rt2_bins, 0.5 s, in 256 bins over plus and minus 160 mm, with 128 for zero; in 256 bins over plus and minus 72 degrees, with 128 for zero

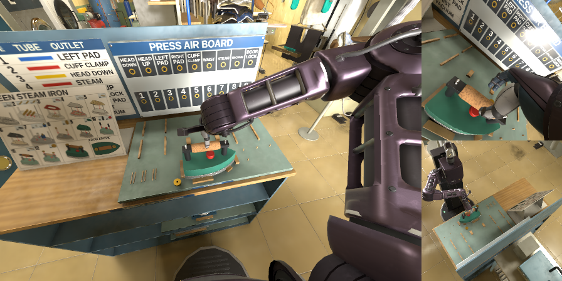R 455 -26 180, 3 3 -100, 100 6 4, 45, tips 12 10 104, 19 68 106, 5 67 105, -8 33 53, -18 34 48. Base. Head -6 47. Camera 130 -10 520, 68 -7 -73, -10 -99 0

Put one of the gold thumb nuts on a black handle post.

0 128 128 130 128 128 128 113 128 128 128 128 128 128 128 128 128 128 129 129 129 127 129 128 128 128 128 128
